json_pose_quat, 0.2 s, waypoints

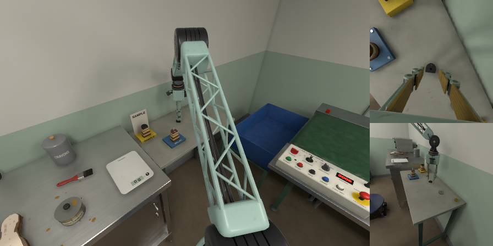R 865 -520 57, 0 0 -100, 79 -61 0, 54. Camera 45 152 779, 59 -53 -60, -67 -74 0
{"arm": {"position": [0.865, -0.520, 0.057], "rotation": [0.000, 0.896, 0.443, -0.001], "gripper": 0.054}}

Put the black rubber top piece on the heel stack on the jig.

{"arm": {"position": [0.864, -0.519, 0.047]}}
